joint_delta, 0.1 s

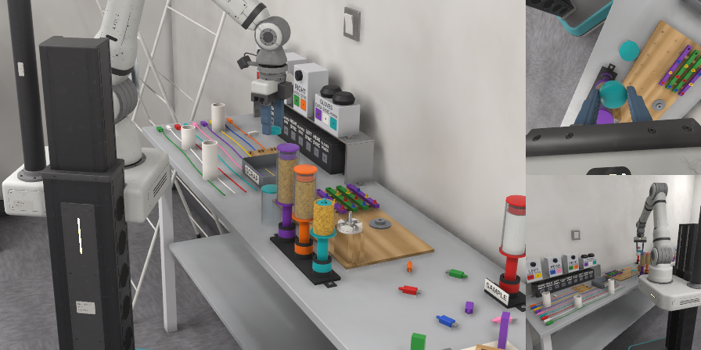R joints 98 10 118 0 52 18, 4 -417 274, 0 0 -100, 90 -43 0, 38. Torso joints 518. Base. Camera -1940 -694 919, 92 14 -36, 15 -99 0

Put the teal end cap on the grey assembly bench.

R441479571504453556489 B500500500
